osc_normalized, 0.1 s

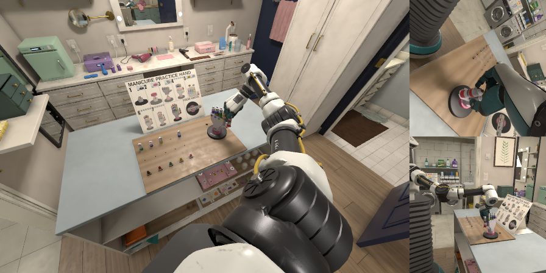R 367 -620 159, 24 -2 -97, 12 99 1, 17, tips 13 25 124, 16 69 126, 6 44 66, -10 42 58, -22 40 53. Base. Head -48 46. Camera 55 -67 677, 45 -51 -73, -74 -67 1

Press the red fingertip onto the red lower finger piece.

[0.001, 0.003, 0.001, -0.004, 0.001, -0.004, 0.61, 0.000, 0.000, 0.000, 0.000, 0.000, 0.000, 0.000, -0.002, 0.013, 0.000, 0.000, 0.000, 0.000, 0.003, 0.007, 0.000, 0.000, 0.000, 0.000, 0.000]
